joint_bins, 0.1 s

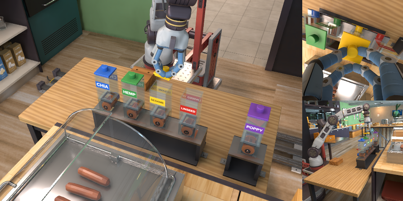R joints -35 32 48 -9 98 -82, 857 333 322, 13 -11 -99, -43 89 -15, 15, tips 18 -15 146, 18 16 146, -18 5 142, -18 -5 142. Torso joints 223. Base. Camera 1538 698 865, -65 -40 -65, -52 86 -1

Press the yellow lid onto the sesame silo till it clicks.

129 129 129 128 126 128 0 128 128 128 128 128 128 128 128 128 128 128 128 128 128 128 128
